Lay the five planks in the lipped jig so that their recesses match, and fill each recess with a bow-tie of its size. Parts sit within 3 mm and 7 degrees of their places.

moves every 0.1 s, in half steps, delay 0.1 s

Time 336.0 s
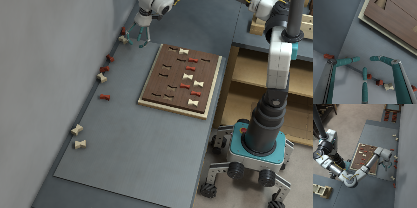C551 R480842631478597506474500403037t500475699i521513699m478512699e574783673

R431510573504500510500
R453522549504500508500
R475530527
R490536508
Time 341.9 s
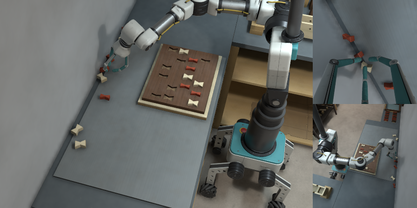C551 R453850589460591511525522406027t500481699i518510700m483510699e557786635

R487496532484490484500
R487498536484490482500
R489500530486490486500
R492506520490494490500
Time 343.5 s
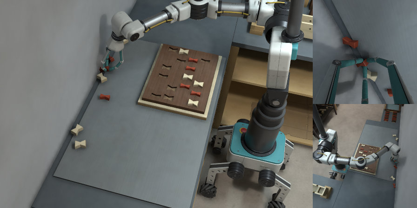C551 R449857597472596497534507406015t500487700i511506700m486508700e556790632

R502494498t500511496i487492494m514492494
R504490498m513492495
R512482500
R522478502500500502500m512491495e507488534
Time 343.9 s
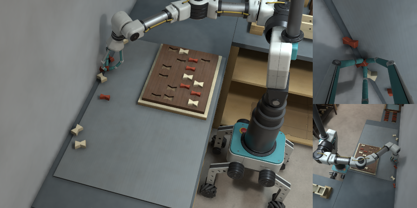C551 R449857597472596497534507406011t500488699i509505698m488508699e556790632

R540480503500500506500i490495496
R556486503500500508500
R568494505502500512500
R574498505502500514500
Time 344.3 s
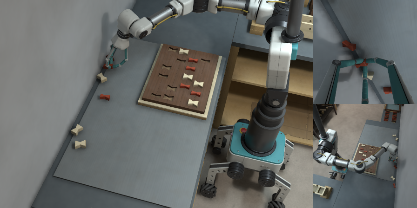C551 R456854598469595497533508406011t500488699i508505698m488508699e559788643

R576502503502500516500m512490495
R576502503500500518500
R566504501500500516500
R554504501500500514500e531512553
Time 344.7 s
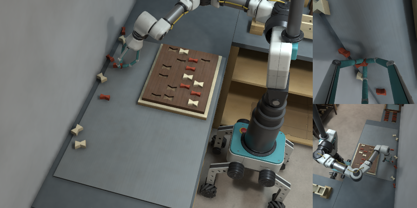C551 R468854599459591499532513406011t500488699i508505698m488508699e565790659

R534506499500500510500e519508532
R518510498500500506500
R508512498
R504512498t500507498i493496498m509492496
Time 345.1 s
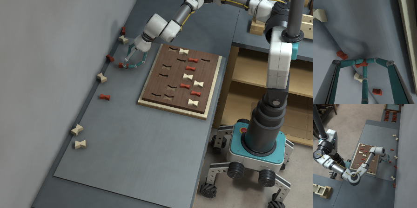C551 R473855599453588499531515406011t500488699i508505698m488508699e570792667

R502506498t500502499i498499499m503497499
R502502498t500499500i501500500m499500500
Rt500499500i501501500m499501500
Rt500499500i502501500m499501500
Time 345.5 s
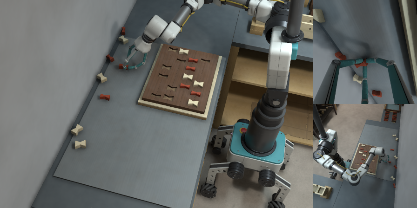C551 R473857599453588499531515406015t500486699i509505698m486508699e570793667

Rt500498500i502501500m498501500
Rt500494500i506504500m495502500
Rt500494500i507504500m495502500
Rt500495500i506504501m498501500
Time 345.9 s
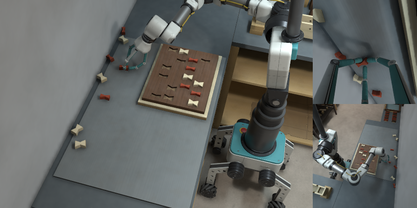C551 R473857599453588499531515406023t500482699i514508698m483510699e570793667

hold
Ri502501501
Rm499500500
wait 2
R500496498
R500488498
R502478498
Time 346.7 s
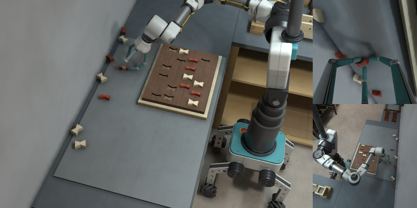C551 R473857599453588499531515406031t500478699i519511700m481511699e570793667

R502468498
R502464498
R502468498
R502476496
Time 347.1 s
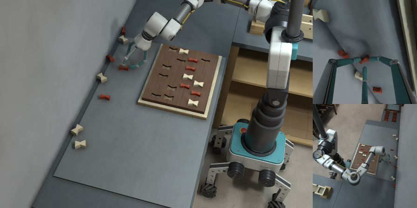C551 R473852599453588499531515406031t500478699i519511700m481511699e570791667

hold
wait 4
R502496498
hold
R500494498502498498500
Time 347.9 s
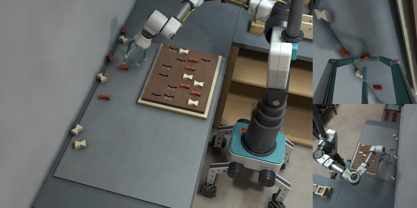C551 R473850599453588499531515406031t500478699i519511700m481511699e570790667

R498492498504498494500
R494492498506498484500
R492492498508498476500
R488494498507496468500
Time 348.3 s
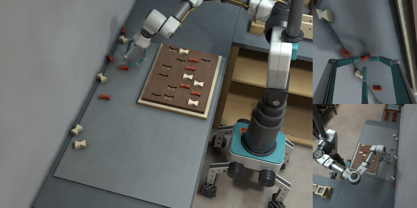C551 R473849599458591500533515407031t500478699i519511700m481511699e567787663

R490494496507494464500
R490496496507494466500
R492498496507496472500
R496500498506498480500
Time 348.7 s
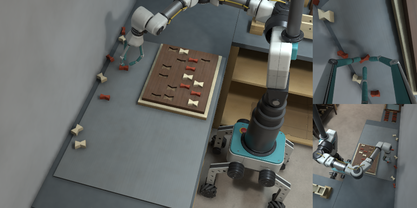C551 R472849599476597502538512408031t500478699i519511700m481511699e563784654

R500504498
R502502500502498496500
R502502498
hold
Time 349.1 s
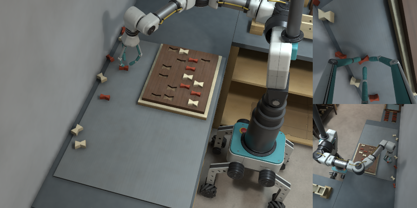C551 R472850599484599504540510409031t500478699i519511700m481511699e560783647

R502500496500500500500
R502498498
hold
hold
R502498498
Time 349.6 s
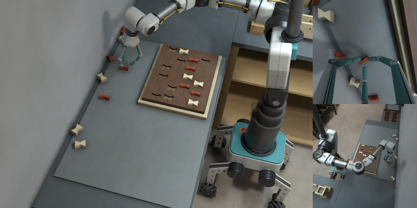C551 R472851599485599504540510409031t500478699i519511700m481511699e560783647

R502502498
R504510498
R504520498
R504530498e498512498
R502532498t500501500i498499500m502499500
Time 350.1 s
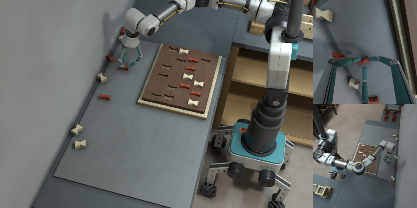C551 R472854599485599504540510409031t500478699i519511700m481511699e560785648

R502526498t500504500i496497500m504498500
R502516498i496497500
Rt500504500i496497500m504498500
Rt500504500i495498500m504498500
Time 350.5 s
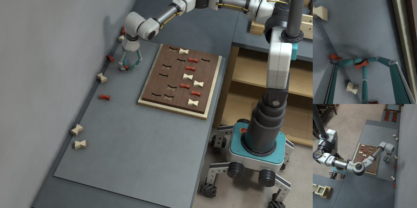C551 R472858599485599504541510409022t500482699i515508700m484509699e560786648

Ri495498500m504498500
Rt500504500i495498500m504498500
Rt500504500i496497500m504498500
Rt500500501i498499499m502499499
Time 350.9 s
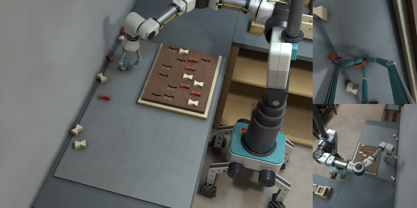C551 R472858599485599504540510409014t500486699i510506700m488507700e560786648

R502494498t500504498i493496496m507496497
R502484498t500508496i488493494m512493495
R502462498t500511496i486492495m513492495
R502440498t500510497i488493495
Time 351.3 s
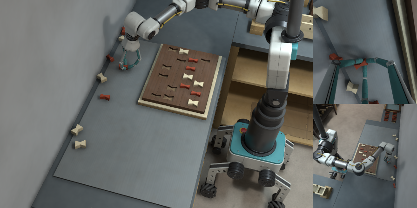C551 R472857599485599504540510409011t500487698i509505699m489506699e560786648

R510424494t500509497m513492495
R520424490500502500500i488493495
R548440479500504498500
R573460469500508498500e515476530
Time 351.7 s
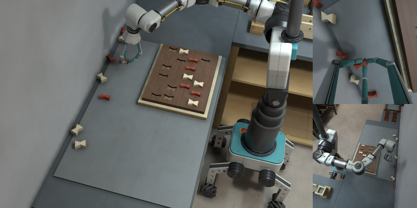C551 R474845598484599504540510409011t500487698i508505699m489506699e561781648

R605480456500510500500
R625490448500514500500
R637496443500514500500
R639500443500516498500e515496530
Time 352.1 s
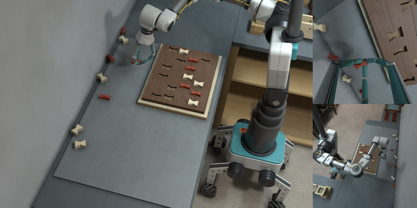C551 R492841591484599505534511407011t500487698i508505699m489506699e564777655

R633500443500514498500
R623502450500514498500
R595508458500510498500
R565516471
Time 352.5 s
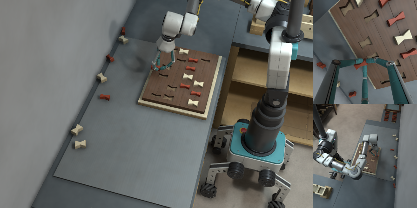C551 R514841582484599507526511404011t500487698i508505699m489506699e566777659

R536522483500504498500
R518524492
R506520496
R502512498
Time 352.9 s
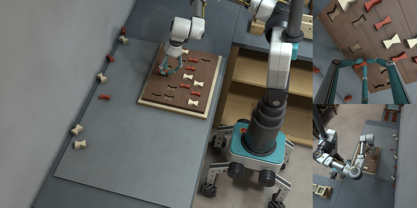C551 R521845580485599507523510403011t500487698i508505699m489506699e566778659

hold
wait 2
Rm513491494
hold
hold
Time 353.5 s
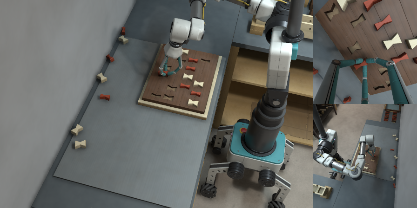C551 R521847580486599507523510403011t500487698i508505699m489506699e566779660

hold
R502498496500500498500
R504500494498498496500
R504504494
R504510496498498496500
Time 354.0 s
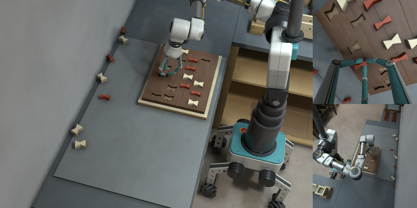C551 R521847580486599507524510403011t500487698i508505699m489506699e566780659

R502512498500500498500
R502510498
hold
R502502498
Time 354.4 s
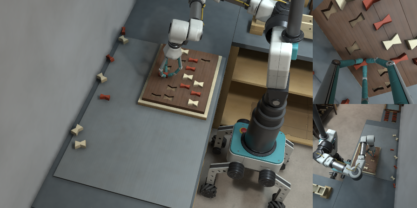C551 R521849579488599506524509403011t500487698i508505699m489506699e565781659

hold
Rt500508498i491494497m510492496
Rt500506498i493496498m508493497
hold
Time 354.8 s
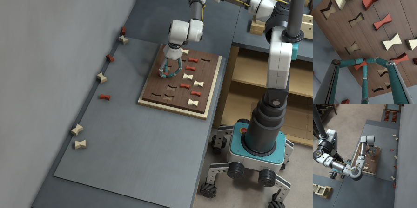C551 R521849579488599506524509403011t500487698i509505699m489506699e565781659

hold
Rt500503499i496498498m504496498
Rt500500501i500499500m501500500
Rt500499500i501500500m499500500
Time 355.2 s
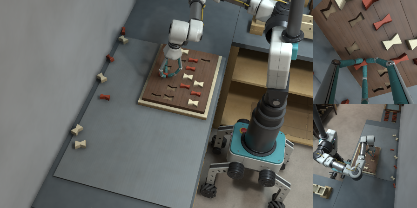C551 R521849579488599506524509403013t500486699i510505699m488507699e565781659

Rt500499500i501501500m499501500
Rt500498500i502501500m498501500
Rt500497500i502501500m498501500
Ri503501500m497501500
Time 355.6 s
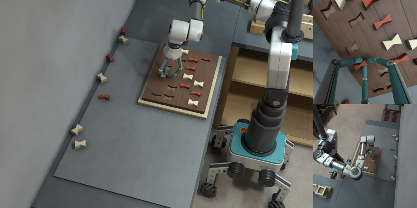C551 R521849579488599506524509403017t500484699i511506700m487508699e565781659

Ri505503500
Rt500499500m498501500
hold
R500496496
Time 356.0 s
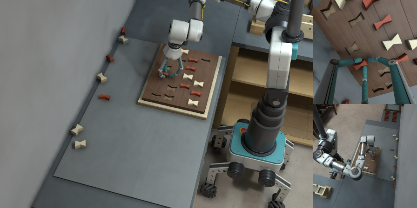C551 R521849579488599506524509403024t500481699i516509699m484509699e565781659

R500490496i501501500
R500480498500502500500
R500470500498506500500
R494468506494530494500t500499500e504484506
R482476514488566488500e504492506
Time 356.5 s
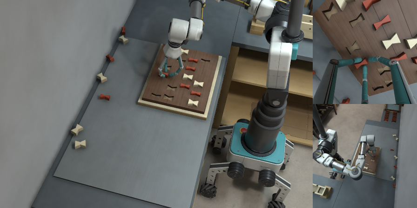C551 R521847579488599506523508403025t500481699i517510700m484509699e565780659

R476488518486584484500e502500504
R478498516488574484500
R488508510494548490500
R496522504498524494500
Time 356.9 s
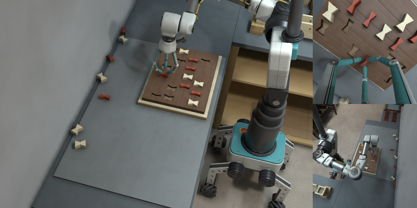C551 R518844582497600501483501401026t500480699i517510700m484509699e566779660

R500534500
R502542498m499501501
R502542498
R502544500m499502502
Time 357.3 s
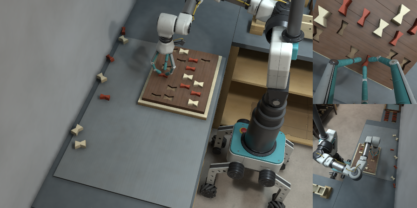C551 R517847582500600500473500404025t500480699i516509698m484508698e566781660

R502544502
R502544502i500503504m498504504
hold
Ri500504505m498505505
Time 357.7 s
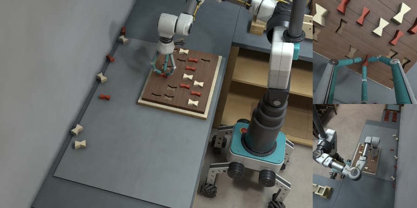C551 R517848582498600499473498404024t500480699i517508696m484507697e566782660

Rm497506505
Ri500505506m497507506
Ri500505506
Ri500506506m496508505
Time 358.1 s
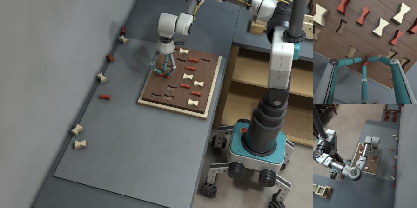C551 R517847582498600499473498404024t500480699i517508697m485507698e566782660

R504542502i500506506m496509506
R504538502
R504524502t500495501i506510506m491512505
R504504500i507510505m489513504
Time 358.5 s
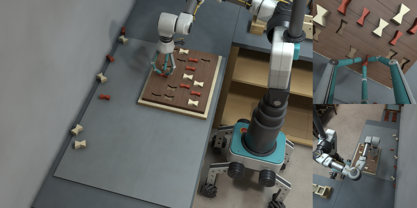C551 R517847582499600499473498404024t500480699i516508699m484508700e566782660

R500486502504504498500i508510504m488513503
R494472506502510500500i510509503m488511502
R482470522502524504500i509506501m493504500e508476512
R469474545502542508500i501498498m503494498
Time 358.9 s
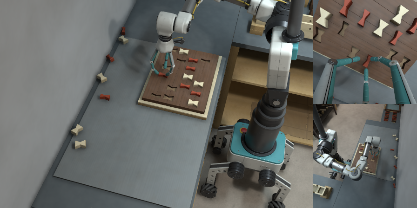C551 R517845583500600500470500404045t500476700i523518703m474520703e566781660

R453488567502562510500i497494496m506492497
R442496581500578510500i496494497m506493498
R436498589498586512500
R434498593498590514500
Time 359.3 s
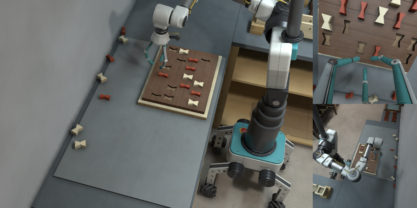C551 R509842593496600501442498419038t500476700i522513700m478513700e569778665

R432498595496590514500e521504532
R430500593494590514500e519502526
R430500593492588514500
R432500593492588516500
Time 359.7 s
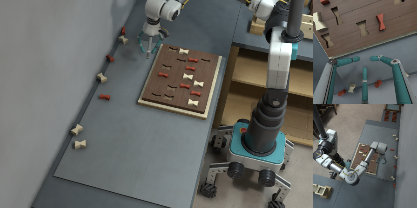C551 R497842610489599503408491461036t500476700i522512700m479512700e572779670

R432500593490588516500
R432498593488590516500
R432498593486590516500e504510508
R432500593486588518500
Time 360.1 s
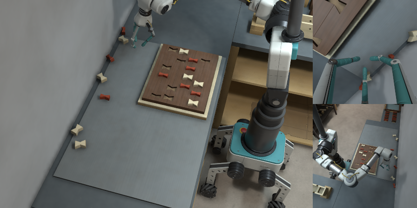C551 R484842627483598504403482514036t500476700i522512700m479512700e574780673

R436500589486582516500
R442504579486574516500
R455510559488558512500
R471522539494538510500
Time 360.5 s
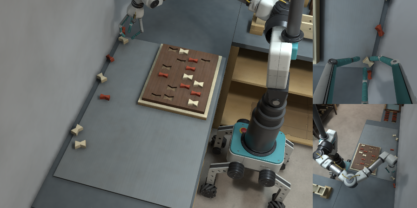C551 R472842643476597506424478561036t500476700i522512700m479512700e574782673

R486530520496520506500
R494536506
R500532500
R502522498
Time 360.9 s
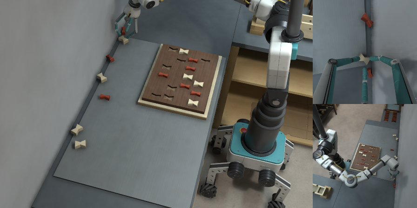C551 R468847649474596507437477574036t500476700i522512700m479512700e574786674

R502512498502500500500
hold
hold
R502498496
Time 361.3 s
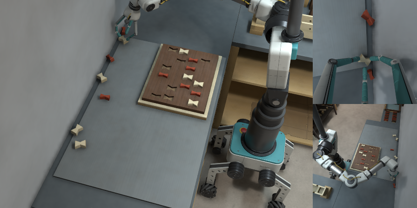C551 R468850649473596508437477574036t500476700i522512700m479512700e574787674

hold
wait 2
R502498498500502500500e500496498
R504500498
R504510498498504500500
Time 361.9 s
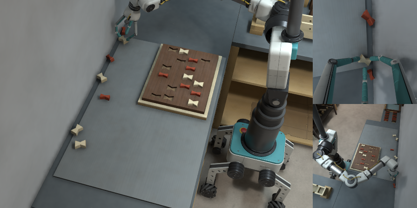C551 R468851649474596508437477574036t500476700i522512700m479512700e574787673

R504520496498504500500
R504532496
R502534498t500504500i497498500m503498500
R502528498t500506500i495497500m505497500
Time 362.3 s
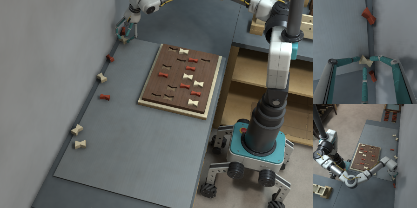C551 R468855649474596507439478576034t500477700i521512700m480512700e574789674

R502518498t500506500i495497500m505497500
Rt500506500i495497500m505497500
R502500496t500506500i495497500m505497500
Rt500506500i495497500m505497500
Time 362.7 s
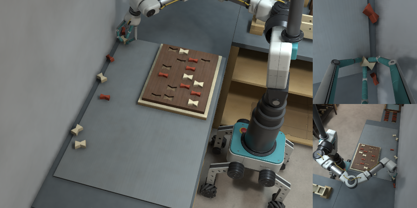C551 R468858649474596507439478576021t500484700i515509700m485509700e574791674

Rt500503499i497498499m504498499
Rt500507497i491495496m509495496
Rt500511496i486492494m514492494
R502492498t500512496i485492494m515491494
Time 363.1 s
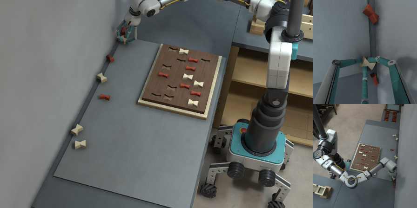C551 R468858648474596507439478576017t500486700i514508700m487508700e574791674

R502482498t500511496
R502460498
R502440498
R508424492500498502500e500464502
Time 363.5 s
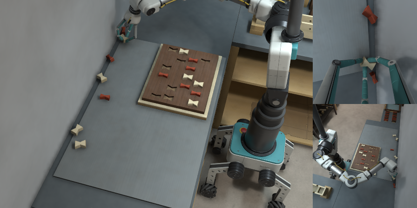C551 R468855649474596507439477576017t500487699i514508699m487508700e574790674

R518424484500496500500
R537440465500490500500
R559460443500484498500
R583480422500478498500
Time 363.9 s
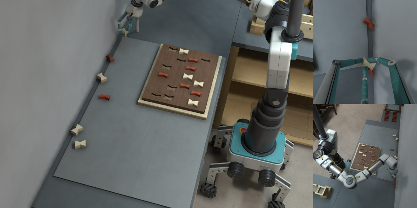C551 R473842644473596506435477573017t500487699i514508699m487508700e577783677

R596490408500472498500e529498533
R606496400500470498500e529500531
R608498396500468498500e525500526
R610498394500468498500e518504520
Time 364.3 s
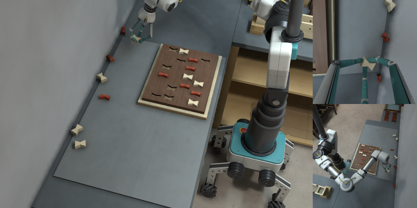C551 R488841629473596502425477562017t500487699i514508699m487508700e581783681

R610500394500468498500e514504514
R608500396498468498500e508502508
R608498396498470498500
R602500402498472498500
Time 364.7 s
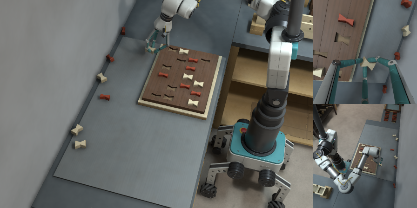C551 R507841611473596497415477547017t500487699i514508699m487508700e583783684

R594502410500474500500
R573508429500478500500
R553514449500484500500
R527520471
